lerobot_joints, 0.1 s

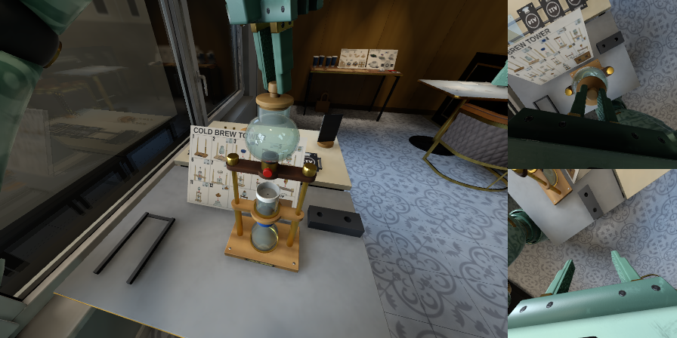R joints 151 23 -121 52 -107 143 74, 569 -254 480, -2 -1 -100, 96 -27 -1, 68. L joints 140 25 -80 88 161 -128 81, 482 76 476, 20 -15 -97, -58 -81 0, 20. Torso joints 211. Base. Head 17 39. Camera 206 25 534, 74 23 -63, 30 -95 0
{"right_j1.pos": 151.4, "right_j2.pos": 23.0, "right_j3.pos": -120.9, "right_j4.pos": 52.4, "right_j5.pos": -106.9, "right_j6.pos": 142.9, "right_j7.pos": 73.6, "right_grip.pos": 62, "left_j1.pos": 140.3, "left_j2.pos": 24.7, "left_j3.pos": -79.8, "left_j4.pos": 87.7, "left_j5.pos": 161.1, "left_j6.pos": -127.8, "left_j7.pos": 80.7, "left_grip.pos": 18, "t1.pos": 210.6, "forward.pos": 0.0, "left.pos": 0.0, "turn_left.pos": 0.0, "pan.pos": 17.3, "tilt.pos": 39.1}

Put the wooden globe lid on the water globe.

{"right_j1.pos": 151.4, "right_j2.pos": 23.0, "right_j3.pos": -120.9, "right_j4.pos": 52.4, "right_j5.pos": -106.9, "right_j6.pos": 142.9, "right_j7.pos": 73.6, "right_grip.pos": 62, "left_j1.pos": 139.7, "left_j2.pos": 25.1, "left_j3.pos": -79.7, "left_j4.pos": 88.7, "left_j5.pos": 160.4, "left_j6.pos": -127.1, "left_j7.pos": 80.7, "left_grip.pos": 0, "t1.pos": 210.6, "forward.pos": 0.0, "left.pos": 0.0, "turn_left.pos": 0.0, "pan.pos": 17.3, "tilt.pos": 39.2}
